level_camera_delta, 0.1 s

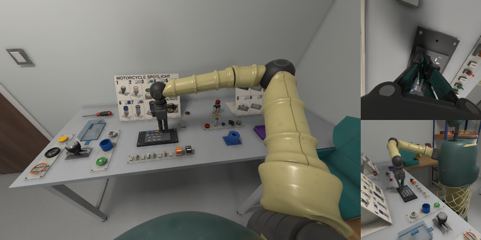R -99 478 519, 0 100 0, 14 0 -99, 4. Base. Head -20 39. Camera 533, 0 63 78, 100 0 0

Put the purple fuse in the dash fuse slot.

R500503499500500500496 B500500500
